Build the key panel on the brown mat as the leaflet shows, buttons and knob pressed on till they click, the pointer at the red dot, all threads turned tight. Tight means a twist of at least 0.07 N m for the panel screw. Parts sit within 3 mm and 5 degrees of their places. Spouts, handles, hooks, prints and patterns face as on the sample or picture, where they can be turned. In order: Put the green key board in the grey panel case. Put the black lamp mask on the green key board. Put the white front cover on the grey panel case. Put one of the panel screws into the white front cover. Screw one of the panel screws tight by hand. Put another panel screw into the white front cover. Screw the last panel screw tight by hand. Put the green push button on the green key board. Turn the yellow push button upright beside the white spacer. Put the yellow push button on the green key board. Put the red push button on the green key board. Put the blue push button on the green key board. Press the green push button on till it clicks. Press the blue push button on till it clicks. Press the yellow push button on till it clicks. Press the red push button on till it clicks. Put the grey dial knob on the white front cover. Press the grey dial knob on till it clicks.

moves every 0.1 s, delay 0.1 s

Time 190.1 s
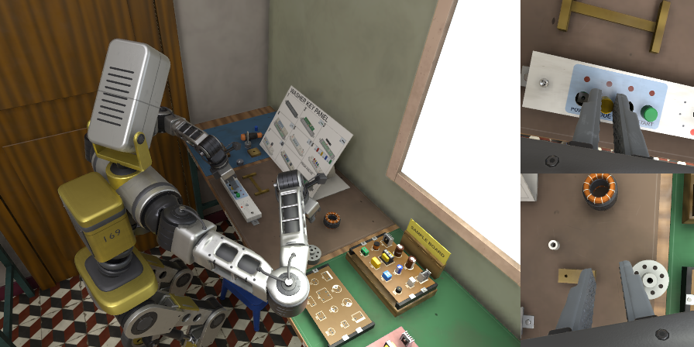C540 R538709438532590529567500425026e515673351 L477730498532593515545499411013e408684540

L500504500
hold
L499502500
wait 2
L500502500500500501506
hold
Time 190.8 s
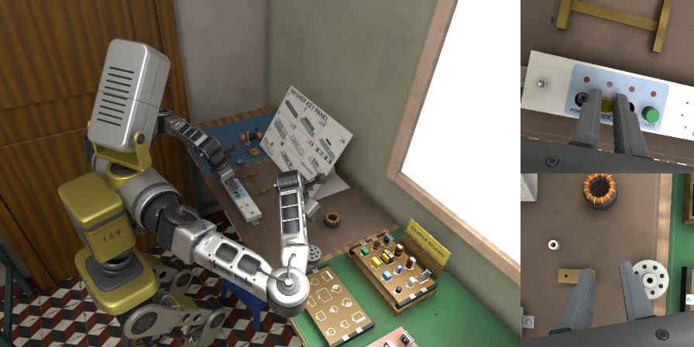C540 R538709438532590529567500425026e515673351 L477731498532593516545499411013e408685540

hold
hold
hold
hold
L500497500
L500493500
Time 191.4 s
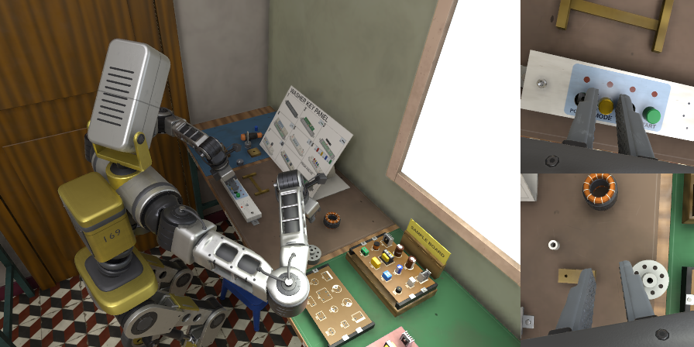C540 R538709438532590529567500425026e515673351 L477732498531594516545500411019e408685540

L500485500
L500477500
L500470500
L500467500
L500472500
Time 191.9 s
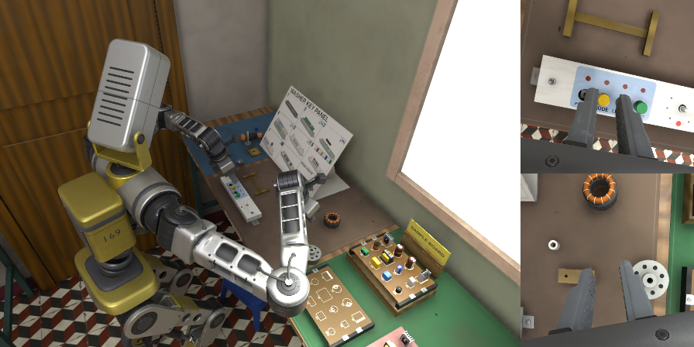C540 R538709438532590529567500425026e515673351 L477721498532594516545500411019e409680540

L500481500
L500491500
hold
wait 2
B500500497
B500500489
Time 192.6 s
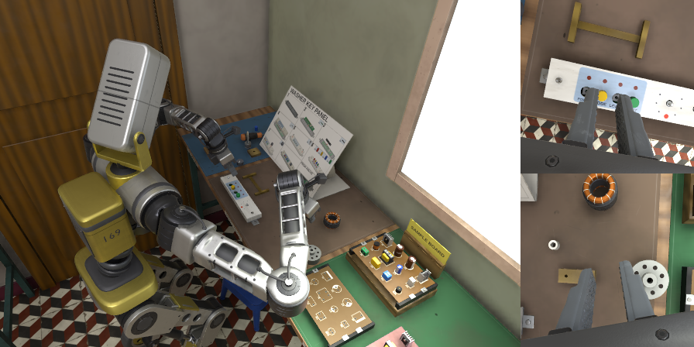C540 R538709438532590529567500425026e515673351 L477714498532594516545500411019e410676540

B500500477
R500500499 B500500464
B500500453
R500500499 B500500443
L501500499 B500500435
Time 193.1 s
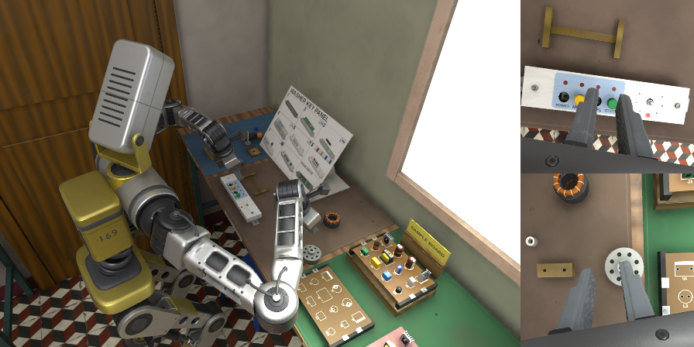C540 R539709425535590526559500419026e507673341 L484714491533594512536500407019e422676539

R500500499 B500500429
B500500424
B500500422
B500500421
B500500422
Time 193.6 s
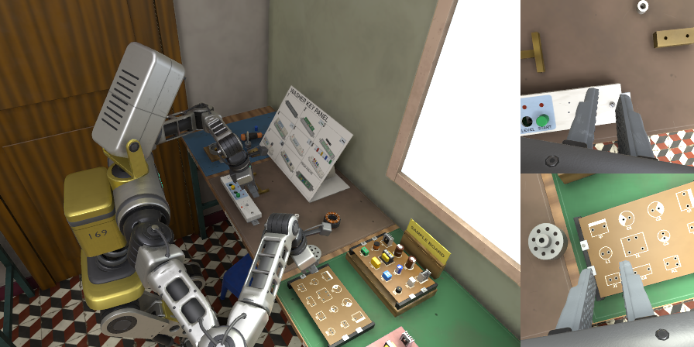C540 R535709390541590516536500407026e482673317 L499714467535594503510500401019e452676531

B500500426
B500500432
B500500439
B500500448
B500500458
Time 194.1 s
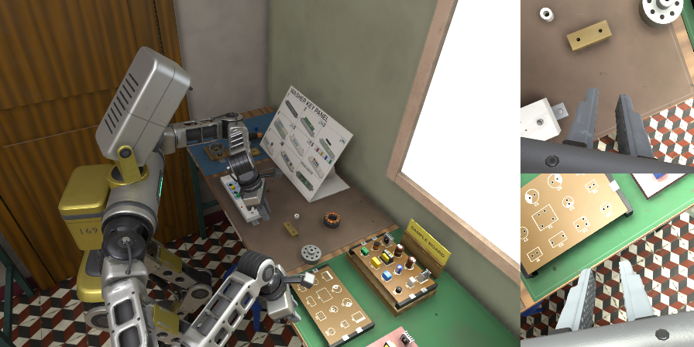C540 R521709357543590505510500401026e451673301 L507714441535594494484500401019e478676515

L500500501 B500500469
R501500501 B500500482
L500500501
R501500501
L500500501
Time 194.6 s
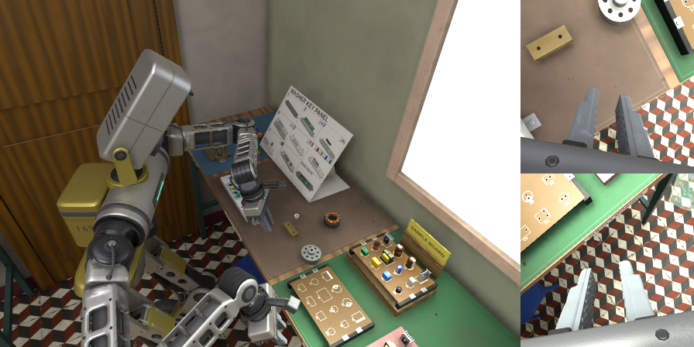C540 R514709346544590500500500400026e439673297 L508714431534594491474500403019e487676507

hold
R500500500
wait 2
L500499505500499500500
L499497513501498499503
L498495525501497498500
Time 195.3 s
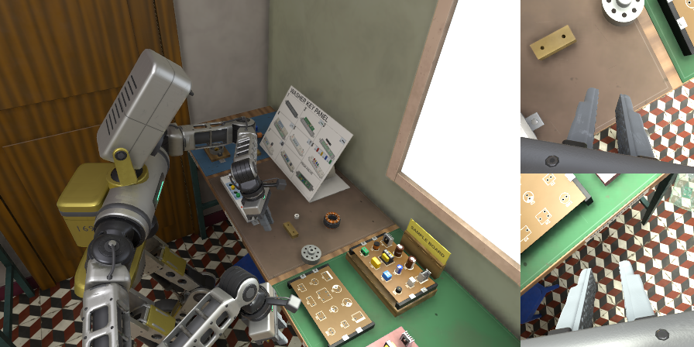C540 R514709346544590500500500400026e440673297 L508713433534594491476500403019e486676508

L497495536501496498500
L496495546502494497500
L495495552502493497503
L495496555502493497500
L495497555502493497500
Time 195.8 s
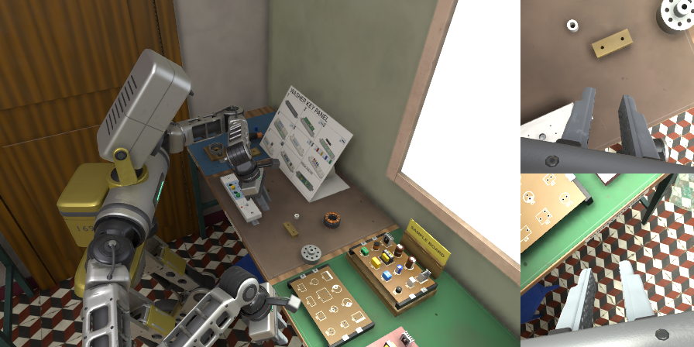C540 R514709347544590500500500400026e440673297 L507711456540592497485503401025e477675525

L496498555502492496500
L496498555502492496504
L495498555502493496500
L495499555502493496500
L495499555502493496500
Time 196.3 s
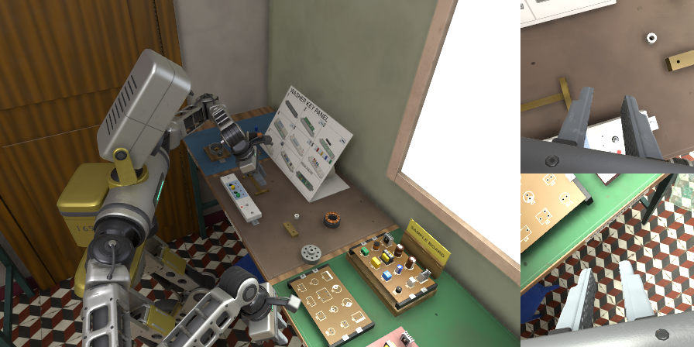C540 R514709347544590500500500400026e440673297 L505710485546589505499507400029e453673545

L496500555502493496504
L496500555502493495500
L495500555502493495500
L495500555501493495500
L495501555501493495504e452490499
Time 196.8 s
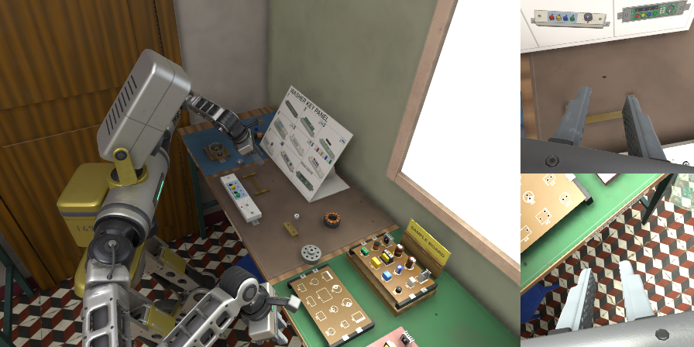C540 R514709347544590500500500400026e440673297 L502709514552584514512509401033e423667554

L495501555501493495500
L496502555501493495500
L495502555501493495500
L495502555501494494500
L495502555501494494500
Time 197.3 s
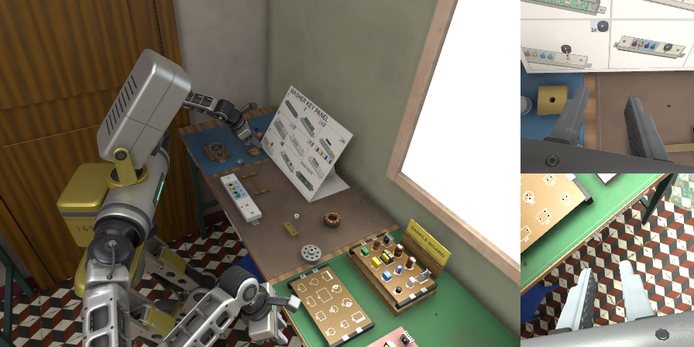C540 R514709347544590500500500400026e440673297 L500710543557579522525509404037e401662552

L495504555501493494500
L495504554501493494500e489501496
L495504554501494494500
L495504554501494494500
L495504554500494494500
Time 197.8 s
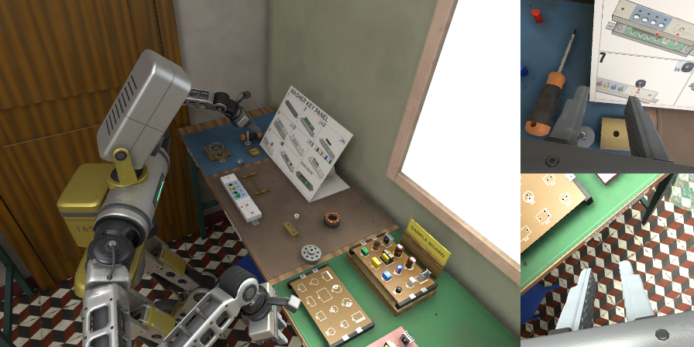C540 R514709347544590500500500400026e440673297 L498712573563572530537507407037e393661549

L495505554500494494500
L496506554501494494500
L497508553501495494500e512508505
L500508551500495494500e516510506
L508508545500496495500e522512507
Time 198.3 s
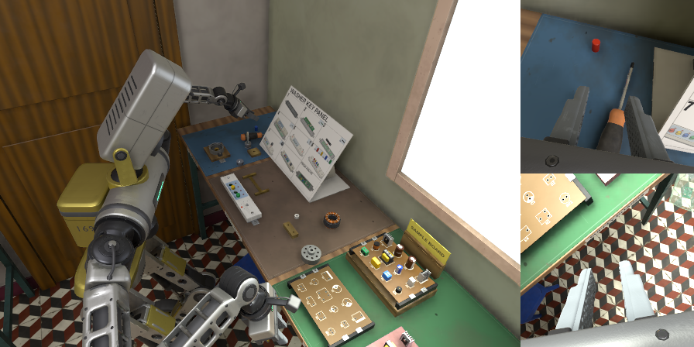C540 R514709347544590500500500400026e440673297 L496716601567565537546502411037e396662550

L518508539500497497500
L530507531501498498500
L538507525
L541508518500500500500
L539510512
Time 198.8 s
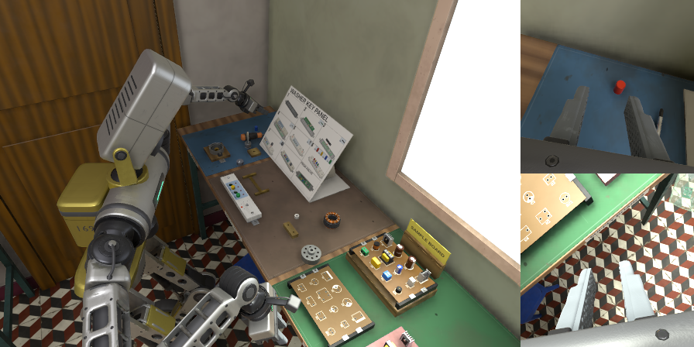C540 R514709347544590500500500400026e440673297 L509720619568561540550500413037e414668554

L533511505
L527512500
L518509498
L510506497
L504503498
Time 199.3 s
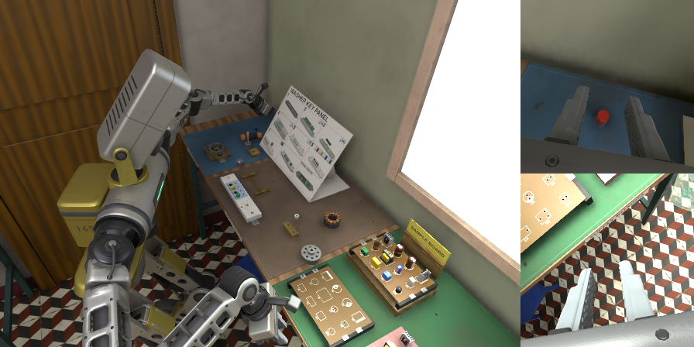C540 R514709347544590500500500400026e440673297 L523725621568562539550500413037e434672552

hold
hold
hold
L500504500500500500496
L500508501
L501513501500500500497
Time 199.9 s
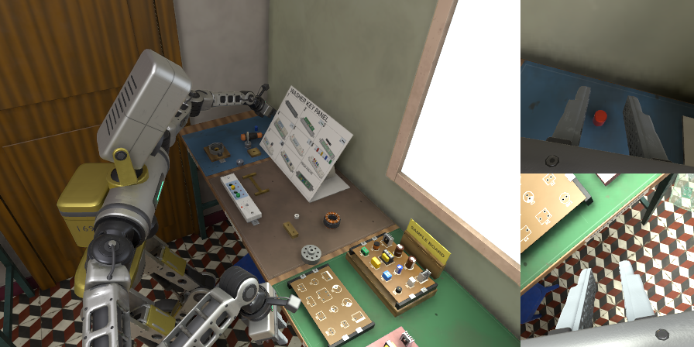C540 R514709347544590500500500400026e440673297 L524726620568562539550500413033e435673552

L501515501500500500497
L501514500500500500497
L500511500500500500497
L500508500500500500497
L499505500
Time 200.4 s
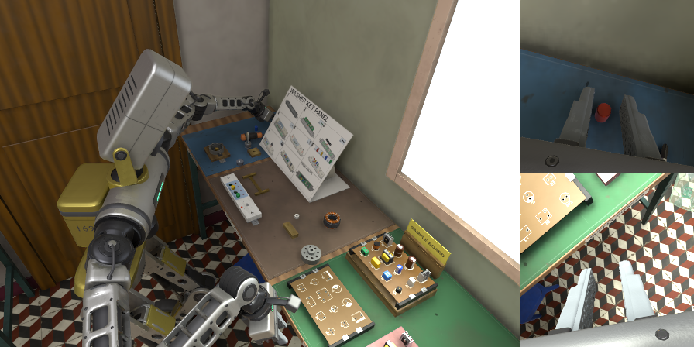C540 R514709347544590500500500400026e440673297 L524733621568562539550500413026e438676551

L500503500
L500501500
hold
hold
L500500500500500500497
hold
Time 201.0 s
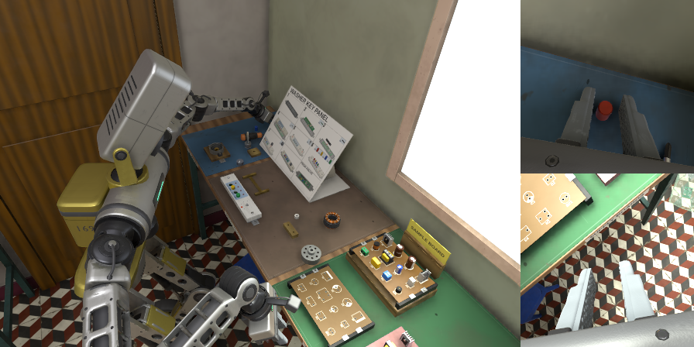C540 R514709347544590500500500400026e440673297 L524734621568562539550500413026e439677550

L500500500500500500497
hold
L500500500500500500497
hold
L500500500500500500497
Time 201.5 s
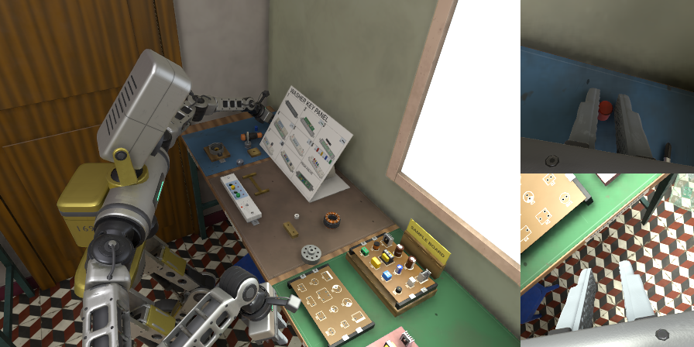C540 R514709347544590500500500400026e440673297 L524734621568562539550500413017e439677550

hold
L500500500500500500497
hold
L500500500500500500497
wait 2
L500496500
L500492500
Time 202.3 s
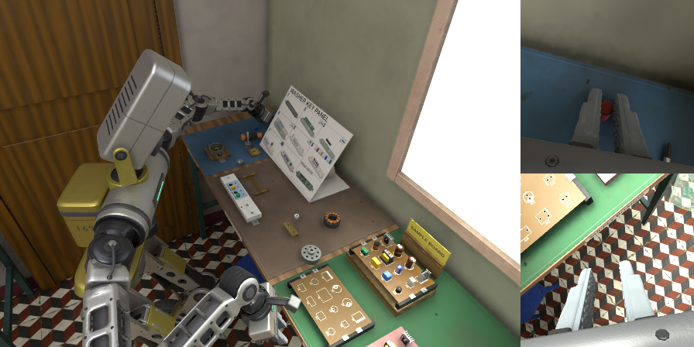C540 R514709347544590500500500400026e440673297 L524734621568562539550500413013e439677550

L499483498
L497476494
L493468488
L489464481
L486464476
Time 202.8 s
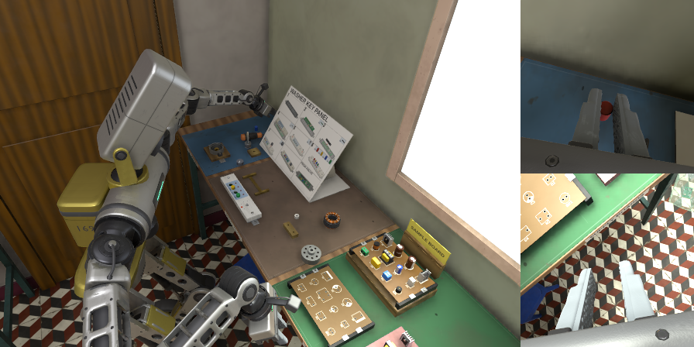C540 R514709347544590500500500400026e440673297 L522722617568562539550500413013e431671553

L484467472
L481476466
Re499500500 L478485461e459502497
L476491458
L476494457
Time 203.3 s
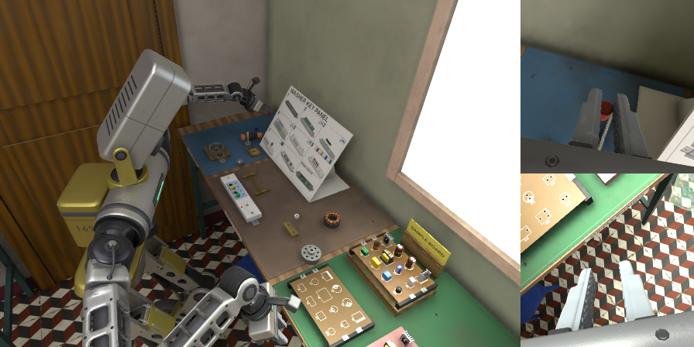C540 R514709347544590500500500400026e440673297 L512709600568561540550500413013e409669553

L475496456
L475496456
L475496456e470502489
L476496456e472505488
L476495456
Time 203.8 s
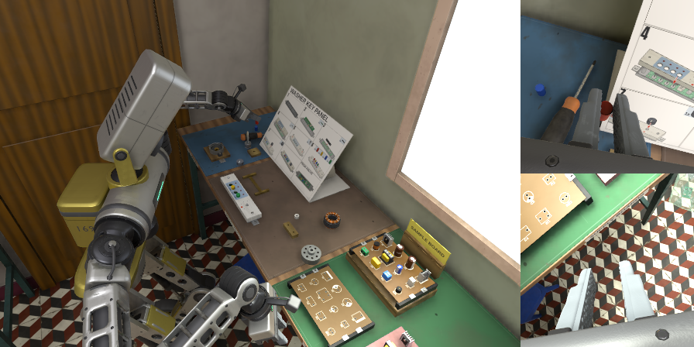C540 R514709347544590500500500400026e440673297 L498706577568561540550500414013e391669549

L475495456
L476496457
L478497461
L483498470
L489499481
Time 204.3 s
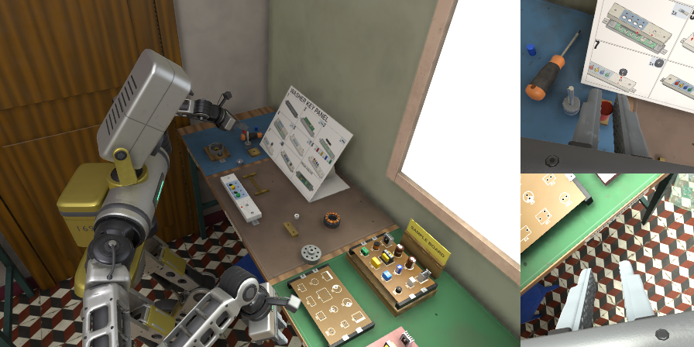C540 R514709347544590500500500400026e440673297 L486703555569561540550500413013e377671542

L495500491
hold
hold
hold
B500500504
B500500516
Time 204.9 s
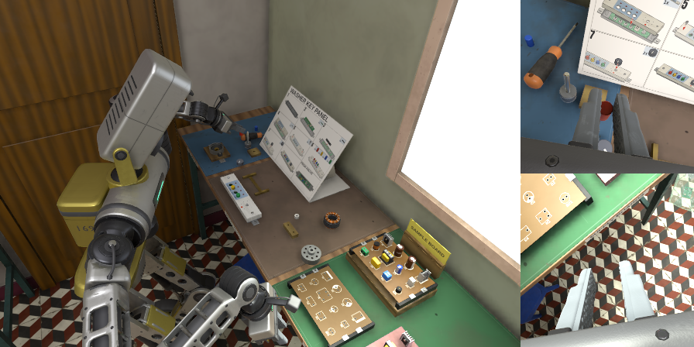C540 R514709347544590500500500400026e440673297 L484703552568562539550500413013e375671540

B500500533
R501500501 B500500549
L499500501 B500500560
R500500501 B500500567
L499500500 B500500569
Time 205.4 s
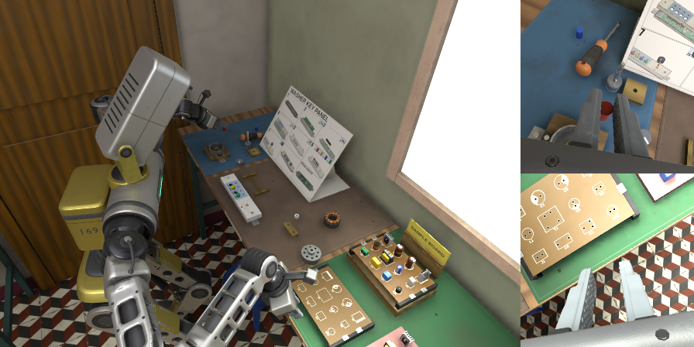C540 R525709365543590507516500401026e456673303 L463703563561562550563500422013e360671535

B500500566
B500500558
B500500546
L501500500 B500500530
R500500499
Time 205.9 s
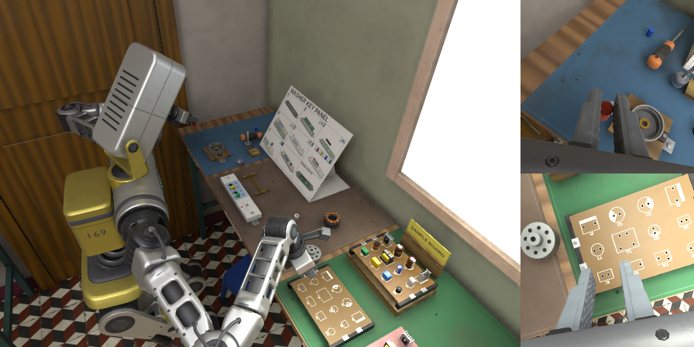C540 R535709391540590516537500407026e482673317 L432703571550562561578500437013e336671521

L502500500
R500500499
hold
hold
L503500496499502502500
L507501490498506504500
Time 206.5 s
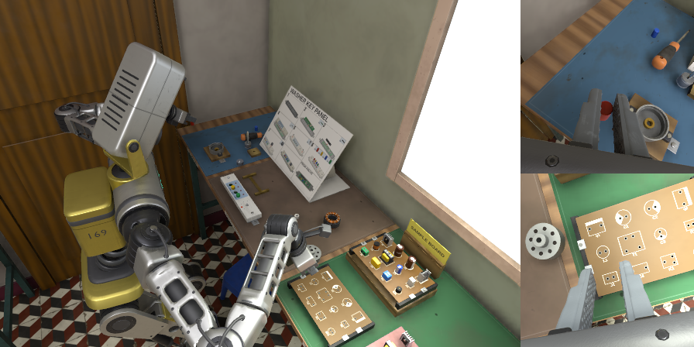C540 R535709392540590516537500407026e484673318 L431703572549562562578500438013e334671521

L512503481497512506500
L517505473496517509500
L523507466495522511500
L526509461494526511500
L526510459494528509500e518498520
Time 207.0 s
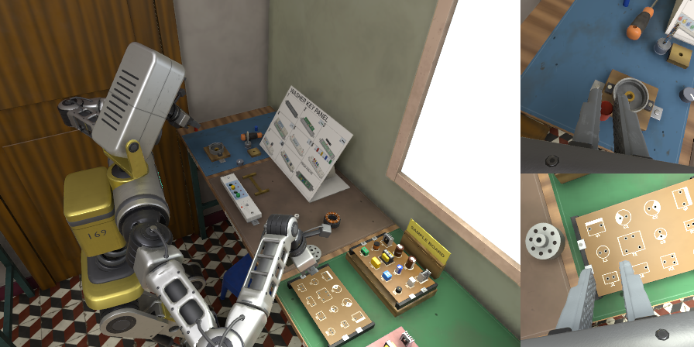C540 R535709392540590516537500407026e484673318 L438705560553572545561505421013e338666526

L526511459494529507500e517502520
L527512459494529504500
L527512459495529502500
L526513458495529500500
L526513458495530498500
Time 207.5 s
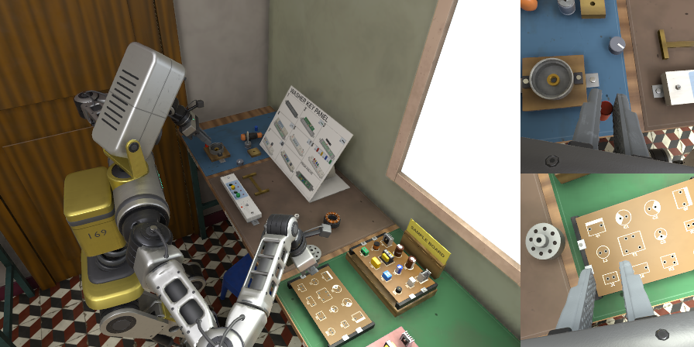C540 R535709392540590516537500407026e484673318 L452710538558581508512501401013e348666536

L526514459496529495500
L525514459496529493500
L525515459496528491500
L525515460496527489500
L523515463496524488500
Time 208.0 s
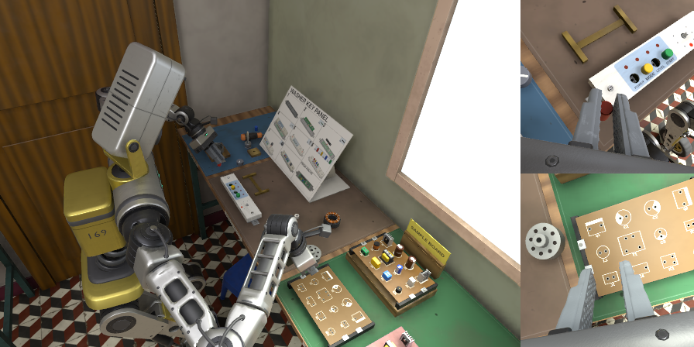C540 R535709392540590516537500407026e484673318 L466718516559574469460495409013e363667546

L519514469497520489500
L513511478498514491500
L508507487499509494500
L504503494499504497500
hold
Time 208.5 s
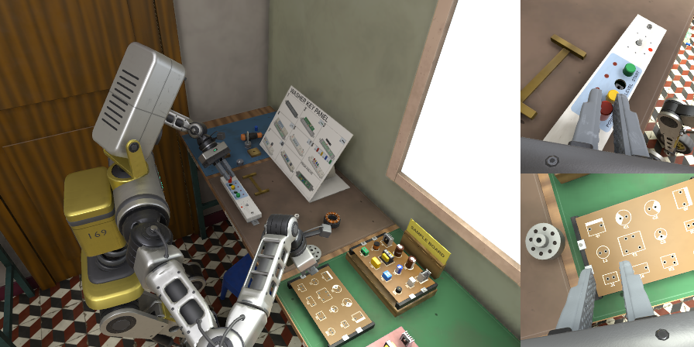C540 R535709392540590516537500407026e484673318 L474725502557562447432500426013e377670552

hold
hold
L499502500
L499505500500500501500
L500507500500500502500
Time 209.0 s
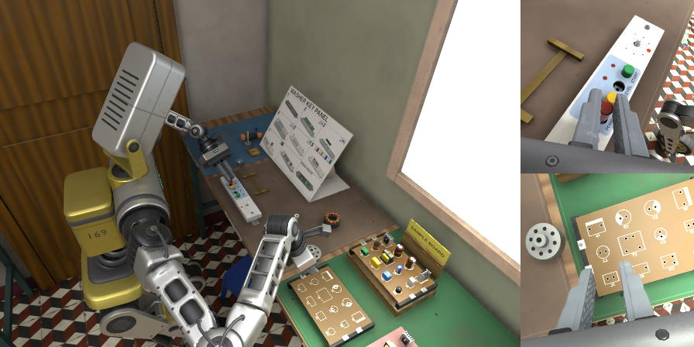C540 R535709392540590516537500407026e484673318 L475725501557561446432500427013e377671552

L500508500
L500506500
L500504500
L500502500
hold
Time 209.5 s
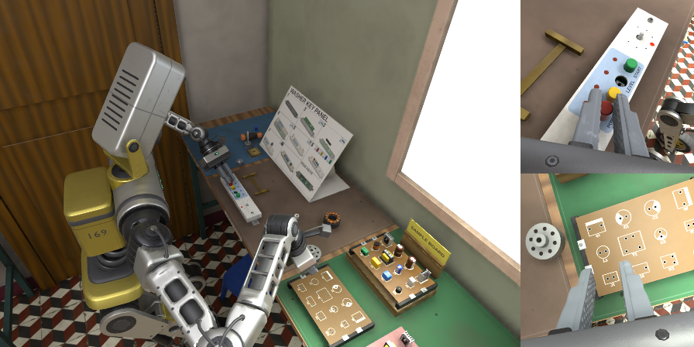C540 R535709392540590516537500407026e484673318 L475728501556562446432499427013e379671552

hold
L500501500
hold
L500503500
L500504500
L500504500
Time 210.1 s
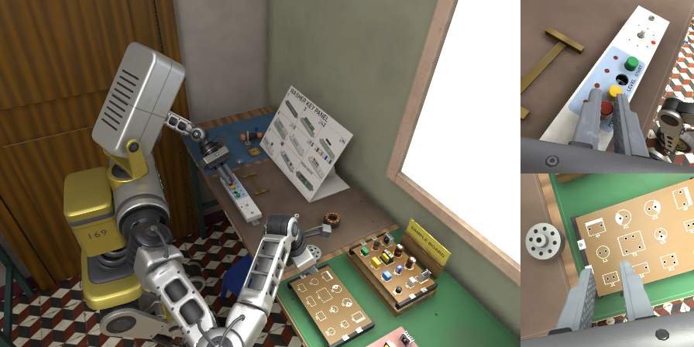C540 R535709392540590516537500407026e484673318 L475729501556562446432499427013e379671552

L500503500500500499500
hold
hold
L500501500500500501506
hold
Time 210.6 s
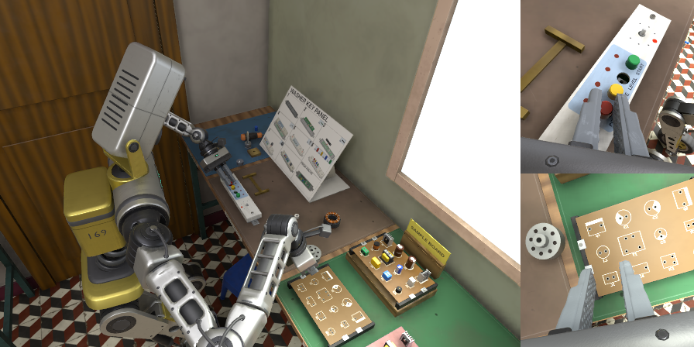C540 R535709392540590516537500407026e484673318 L475730501557562446432499427013e379672552

hold
L500500500
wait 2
L500497500
L500494500
L501487503500499501500
L502481508500498502500
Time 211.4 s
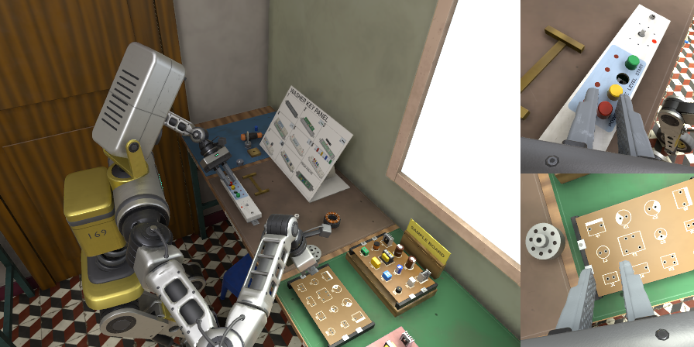C540 R535709392540590516537500407026e484673318 L475729501557562446432499427019e379671552

L504477518500494505500
L506474527500490508500
L508475538500487512500
L510478545500484514503
L512482550501481514500
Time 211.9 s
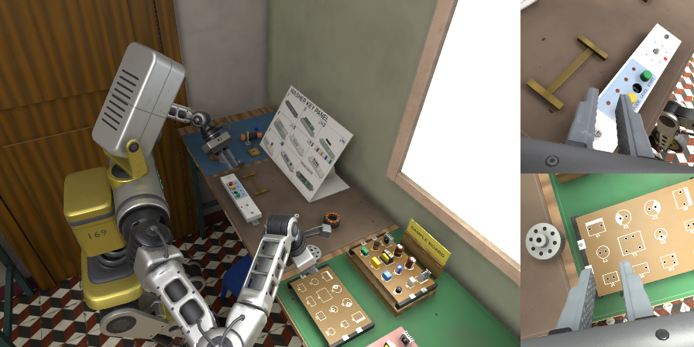C540 R535709392540590516537500407026e484673318 L477717513556569454443492419019e377669552

L512486552502480513503
L511489553502479512500
Re501500500 L511492553502478512504e517494504
L512495554502477511500
L512497555503476509503
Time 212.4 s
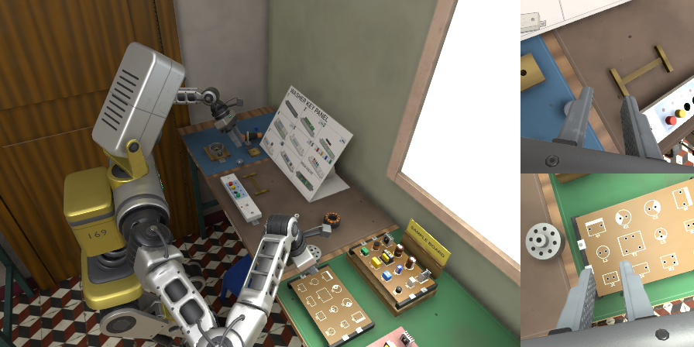C540 R535709392540590516537500407026e484673318 L483710540550583475479484404029e384668553

L511501555503476508500
L511503555503475507503
L512505555504475506500
L512508555505476505503
L511512554505476503500e526497499
